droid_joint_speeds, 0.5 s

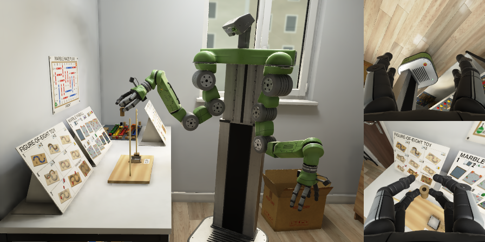R joints 50 -26 73 103 56 -118 120, 427 -496 1113, 71 -40 -57, -49 -87 0, 35, tips 18 -26 147, 18 26 146, -18 16 149, -18 -17 149. L joints 50 -26 25 111 124 143 -130, 246 397 751, 0 0 -100, 91 -41 0, 126, tips 18 74 147, 18 -74 147, -18 -74 147, -18 74 147. Torso joints 664. Base. Camera 1482 398 1350, -87 -45 -22, -47 88 4

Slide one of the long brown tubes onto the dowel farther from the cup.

[-0.33, 0.26, 0.12, -0.33, 0.24, -0.13, 0.01, 0.72, 0.000, 0.000, 0.000, 0.000, 0.000, 0.000, 0.000, 0.000, 0.000, 0.000, 0.000, 0.000, 0.00, 0.01, -0.01, 0.02, -0.02, 0.03, -0.02, 0.00, 0.000, 0.000, 0.000, 0.000, 0.000, 0.000, 0.000, 0.000, 0.000, 0.000, 0.000, 0.000, -0.003, 0.000, 0.000, 0.000]
